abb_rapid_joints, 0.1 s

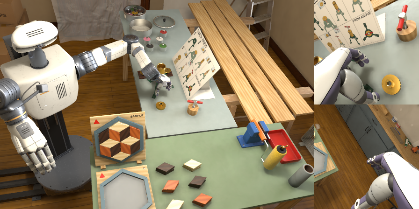R joints 133 42 -87 85 -86 97 -136, 538 -219 1281, 0 0 -100, 100 0 0, 96, tips 15 -12 123, 21 106 124, 4 106 125, -13 107 122, -28 104 102. L joints -50 75 56 127 49 -111 103, 337 548 918, 1 -1 -100, -3 -100 1, 73, tips 15 -2 124, 24 -91 125, 7 -90 125, -10 -40 66, -22 -39 59. Torso joints 615. Base. Camera 1053 -301 2032, -44 50 -75, 68 73 9
T_ROB_R: MoveAbsJ [132.9,42.2,-87.2,85.5,-86.2,97.1,-136.3], vmax, fine, tool0;
T_ROB_R: g_MoveTo 96.0;
T_ROB_R: Set_thumb [14.9,-12.0,123.1];
T_ROB_R: Set_index [21.1,105.6,124.2];
T_ROB_R: Set_middle [3.9,106.3,125.3];
T_ROB_R: Set_ring [-12.5,106.7,121.6];
T_ROB_R: Set_little [-28.1,104.4,102.2];
T_ROB_L: MoveAbsJ [-50.1,74.9,56.2,126.9,49.1,-110.8,102.6], vmax, fine, tool0;
T_ROB_L: g_MoveTo 73.1;
T_ROB_L: Set_thumb [15.1,-2.4,124.2];
T_ROB_L: Set_index [24.0,-90.9,125.0];
T_ROB_L: Set_middle [6.8,-90.1,124.8];
T_ROB_L: Set_ring [-9.6,-40.4,65.6];
T_ROB_L: Set_little [-21.7,-39.2,59.2];
Set_torso [615.1];
Set_base [0.0,0.0,0.0];

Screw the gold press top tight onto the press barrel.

T_ROB_R: MoveAbsJ [132.9,42.2,-87.1,85.4,-86.2,97.1,-136.4], vmax, fine, tool0;
T_ROB_L: MoveAbsJ [-49.7,80.8,50.2,123.7,52.8,-112.4,116.5], vmax, fine, tool0;
T_ROB_L: g_MoveTo 73.0;
T_ROB_L: Set_thumb [15.2,-2.5,124.2];
T_ROB_L: Set_index [23.9,-91.1,125.0];
T_ROB_L: Set_middle [6.8,-90.3,124.8];
T_ROB_L: Set_ring [-9.7,-40.3,65.3];
T_ROB_L: Set_little [-21.5,-39.2,59.4];
Set_base [0.0,-0.1,0.0];
